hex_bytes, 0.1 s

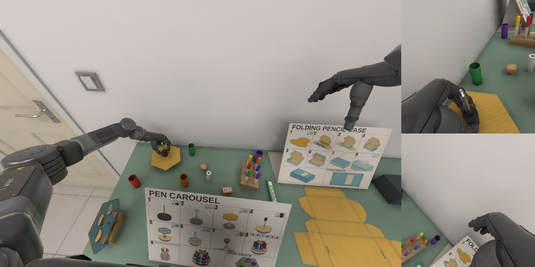R 335 230 305, 0 100 0, -17 0 98, 96, tips 15 -12 123, 21 106 124, 4 106 125, -13 107 122, -28 104 102. L -190 615 458, 27 91 -31, -76 1 -65, 20, tips 15 -28 124, 24 -63 126, 7 -64 125, -10 -43 56, -22 -42 51. Base. Head 5 46. Camera 689, 0 72 69, 100 0 0

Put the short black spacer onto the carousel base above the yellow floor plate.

8008008008008008000008008008008008008008008008008008008008008008007F97FB812800800800F34800800800800800800800800800800800800800800800800800800800800
